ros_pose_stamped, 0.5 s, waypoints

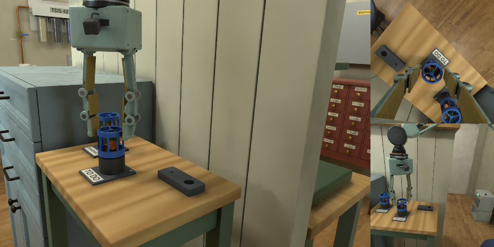R 987 257 109, 0 0 -100, 81 59 0, 69. Camera 434 516 276, 74 -63 -25, -64 -77 4
pose: {position: {x: 0.9872, y: 0.2569, z: 0.1089}, orientation: {x: -0.454, y: -0.891, z: 0.001, w: 0.002}}
gripper: {position: 0.0692}

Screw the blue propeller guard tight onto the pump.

pose: {position: {x: 0.9872, y: 0.2571, z: 0.1091}, orientation: {x: -0.069, y: -0.998, z: -0.001, w: -0.002}}
